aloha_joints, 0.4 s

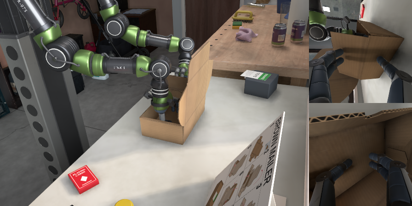R joints -18 15 71 -7 -90 -61, 535 -15 33, 10 51 -85, 15 84 52, 39, tips 0 -28 145, 12 28 146, -12 28 146. L joints 15 9 68 41 -83 -103, 521 126 92, 17 -97 -16, -2 16 -99, 79, tips 0 49 146, 12 -48 147, -12 -48 147. Torso joints 735. Base. Camera 883 -858 607, -39 78 -49, 91 40 -8
[0.265, 0.154, 1.186, 0.712, -1.451, -1.798, 0.63, 0.000, 0.049, 0.146, 0.012, -0.048, 0.147, -0.012, -0.048, 0.147, -0.322, 0.256, 1.237, -0.129, -1.565, -1.060, 0.31, 0.000, -0.028, 0.145, 0.012, 0.028, 0.146, -0.012, 0.028, 0.146, 0.735, 0.000, 0.000, 0.000]

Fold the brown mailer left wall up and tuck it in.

[0.117, 0.143, 1.335, 0.381, -1.480, -1.618, 0.62, 0.000, 0.046, 0.145, 0.012, -0.047, 0.147, -0.012, -0.047, 0.147, -0.316, 0.257, 1.201, -0.120, -1.528, -1.065, 0.52, 0.000, -0.055, 0.147, 0.012, 0.028, 0.146, -0.012, 0.028, 0.146, 0.734, 0.000, 0.000, 0.000]
